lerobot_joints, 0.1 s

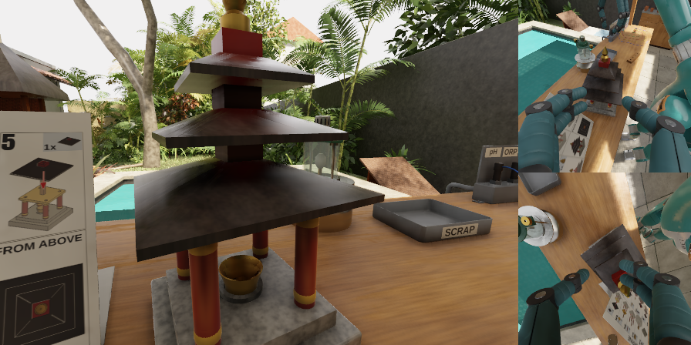R joints 142 84 -98 97 -52 109 91, 358 -297 1274, -1 0 -100, -68 73 1, 43, tips 0 -31 145, 12 29 146, -12 30 146. L joints 83 53 -25 100 -58 79 -112, 401 25 1281, -8 -85 -53, -100 9 0, 50, tips 0 34 145, 12 -33 147, -12 -33 147. Torso joints 483. Base. Head -42 11. Camera 177 -63 1095, 73 -66 -19, -67 -74 0
{"right_j1.pos": 142.1, "right_j2.pos": 84.4, "right_j3.pos": -97.6, "right_j4.pos": 97.4, "right_j5.pos": -52.2, "right_j6.pos": 109.4, "right_j7.pos": 90.7, "right_grip.pos": 34, "right_thumb_x.pos": 0.0, "right_thumb_y.pos": -30.6, "right_thumb_z.pos": 145.1, "right_index_x.pos": 11.5, "right_index_y.pos": 28.6, "right_index_z.pos": 146.5, "right_middle_x.pos": -11.5, "right_middle_y.pos": 29.8, "right_middle_z.pos": 146.1, "left_j1.pos": 82.9, "left_j2.pos": 52.9, "left_j3.pos": -24.7, "left_j4.pos": 99.8, "left_j5.pos": -58.3, "left_j6.pos": 78.9, "left_j7.pos": -112.2, "left_grip.pos": 39, "left_thumb_x.pos": 0.0, "left_thumb_y.pos": 33.6, "left_thumb_z.pos": 145.3, "left_index_x.pos": 11.5, "left_index_y.pos": -33.4, "left_index_z.pos": 146.6, "left_middle_x.pos": -11.5, "left_middle_y.pos": -32.9, "left_middle_z.pos": 146.7, "t1.pos": 483.3, "forward.pos": 0.0, "left.pos": 0.0, "turn_left.pos": 0.0, "pan.pos": -42.0, "tilt.pos": 10.9}

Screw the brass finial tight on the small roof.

{"right_j1.pos": 145.7, "right_j2.pos": 85.7, "right_j3.pos": -101.2, "right_j4.pos": 97.6, "right_j5.pos": -52.1, "right_j6.pos": 109.8, "right_j7.pos": 89.2, "right_grip.pos": 34, "right_thumb_x.pos": 0.0, "right_thumb_y.pos": -30.8, "right_thumb_z.pos": 145.1, "right_index_x.pos": 11.5, "right_index_y.pos": 28.1, "right_index_z.pos": 146.3, "right_middle_x.pos": -11.5, "right_middle_y.pos": 29.8, "right_middle_z.pos": 146.0, "left_j1.pos": 83.5, "left_j2.pos": 53.1, "left_j3.pos": -24.5, "left_j4.pos": 99.9, "left_j5.pos": -58.3, "left_j6.pos": 79.0, "left_j7.pos": -111.9, "left_grip.pos": 40, "left_thumb_x.pos": 0.0, "left_thumb_y.pos": 33.8, "left_thumb_z.pos": 145.3, "left_index_x.pos": 11.5, "left_index_y.pos": -33.3, "left_index_z.pos": 146.7, "left_middle_x.pos": -11.5, "left_middle_y.pos": -33.2, "left_middle_z.pos": 146.7, "t1.pos": 481.4, "forward.pos": -0.1, "left.pos": 0.0, "turn_left.pos": 0.0, "pan.pos": -41.9, "tilt.pos": 10.9}
